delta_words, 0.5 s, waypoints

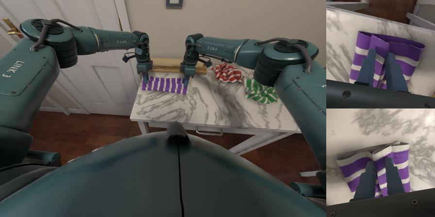R 129 419 476, -2 100 -6, -11 -7 -99, 16. L -98 419 502, 1 100 -6, 10 6 99, 17. Base. Head 6 54. Camera 1300, 0 81 58, 100 0 0

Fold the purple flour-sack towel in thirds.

R right 1 down 1 away 16 tipaway 2 open 24 L right 2 down 1 away 15 tipaway 2 open 23 B500500500 E500500
